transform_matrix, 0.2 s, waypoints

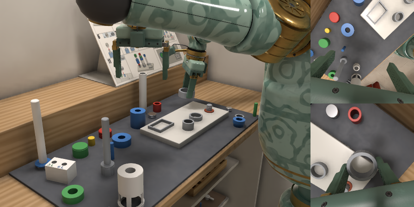R 492 -2 81, 9 14 -99, 84 -54 0, 57. L 370 303 235, 0 -2 -100, -77 -64 2, 110. Base. Camera -264 810 483, 70 -61 -38, -66 -75 1
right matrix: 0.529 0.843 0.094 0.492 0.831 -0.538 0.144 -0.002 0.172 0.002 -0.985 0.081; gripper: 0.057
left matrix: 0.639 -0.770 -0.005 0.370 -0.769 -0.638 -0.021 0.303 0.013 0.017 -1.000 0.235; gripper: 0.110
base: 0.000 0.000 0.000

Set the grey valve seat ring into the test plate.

right matrix: 0.385 0.920 0.067 0.459 0.905 -0.391 0.169 0.018 0.182 -0.005 -0.983 0.085; gripper: 0.047
left matrix: 0.638 -0.770 -0.001 0.370 -0.770 -0.638 -0.013 0.304 0.009 0.009 -1.000 0.236
